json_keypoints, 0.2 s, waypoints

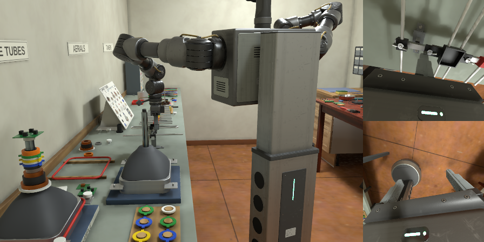R 398 -357 313, 0 -1 -100, 11 -99 1, 110. L 527 293 105, 0 0 -100, 94 -34 0, 0. Base. Camera -1028 754 516, 91 -35 -23, -36 -93 -2
{"right": {"points": [397.4, -356.0, 432.9, 390.1, -292.0, 312.6, 405.0, -421.2, 313.3]}, "left": {"points": [526.9, 293.1, 224.9, 536.7, 289.4, 105.0, 517.9, 296.2, 104.9]}, "base": [0.0, 0.0, 0.000]}

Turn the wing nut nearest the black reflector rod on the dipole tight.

{"right": {"points": [397.4, -356.6, 432.7, 390.2, -292.6, 312.3, 405.1, -421.8, 313.0]}, "left": {"points": [530.5, 311.4, 224.7, 540.3, 307.7, 104.7, 521.1, 314.7, 104.6]}, "base": [-0.1, 0.0, 0.000]}
